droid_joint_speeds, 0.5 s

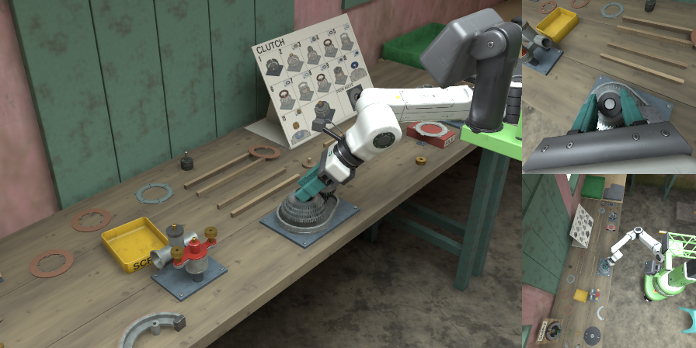R joints 58 72 -94 110 -124 53 24, 854 85 909, 56 38 -74, 56 -83 0, 40. Torso joints 405. Base. Camera 158 917 1625, 60 -60 -53, -71 -70 -2

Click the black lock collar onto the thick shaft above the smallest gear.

[0.00, -0.02, -0.02, -0.02, -0.02, -0.02, -0.01, 0.67, 0.000, 0.000, 0.000, 0.000]
